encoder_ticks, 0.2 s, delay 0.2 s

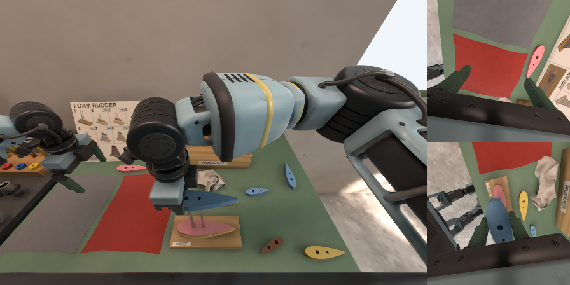R joints 121 1 -89 106 102 -87 15, 314 76 257, -1 0 -100, 100 0 -1, 41. L joints 126 72 -110 110 -86 84 -54, 434 402 195, 1 -1 -100, 100 0 1, 110. Torso joints 465. Base. Head 0 43. Camera 159 0 588, 73 0 -68, 0 -100 0
3424,2058,1031,3257,3211,1052,2222,41,3480,2870,795,3295,1064,3003,1438,110,465,0,0,2048,2047,2538

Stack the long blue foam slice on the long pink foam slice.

3418,2058,1026,3258,3203,1057,2223,41,3480,2870,795,3295,1064,3003,1438,110,465,0,0,2048,2047,2536
